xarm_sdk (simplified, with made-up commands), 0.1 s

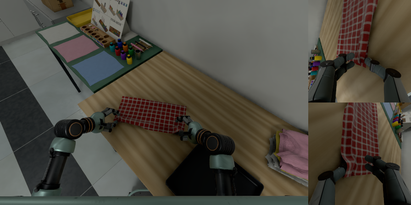R 440 -119 830, 63 41 -66, 74 -9 66, 25, tips 0 -22 146, 12 20 147, -12 20 147. L 478 189 830, 57 -45 -69, -74 9 -67, 23, tips 0 21 145, 12 -20 147, -12 -20 147. Base. Head 0 54. Camera 124 1 1457, 58 0 -81, 0 -100 0
right.set_servo_cartesian([439.8, -119.2, 829.7, 134.8, -21.3, 103.3])
right.set_gripper_position(171)
right.move_thumb(0.0, -22.3, 145.8)
right.move_index(11.5, 20.3, 146.7)
right.move_middle(-11.5, 20.1, 146.8)
left.set_servo_cartesian([478.0, 189.4, 829.9, -135.8, -16.2, -112.1])
left.set_gripper_position(158)
left.move_thumb(0.0, 20.8, 145.2)
left.move_index(11.5, -19.9, 147.0)
left.move_middle(-11.5, -19.6, 147.0)
base.move(0.0, 0.0, 0.0)
head.move(-0.1, 54.3)

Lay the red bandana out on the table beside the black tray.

right.set_servo_cartesian([429.2, -119.2, 832.5, 135.1, -21.6, 103.5])
right.set_gripper_position(202)
right.move_thumb(0.0, -26.4, 146.4)
right.move_index(11.5, 20.0, 146.7)
right.move_middle(-11.5, 20.2, 146.8)
left.set_servo_cartesian([468.0, 191.7, 833.6, -135.8, -16.2, -112.1])
left.set_gripper_position(169)
left.move_thumb(0.0, 22.3, 145.2)
left.move_index(11.5, -20.8, 146.0)
left.move_middle(-11.5, -21.1, 146.4)
base.move(-0.2, -0.2, 0.0)
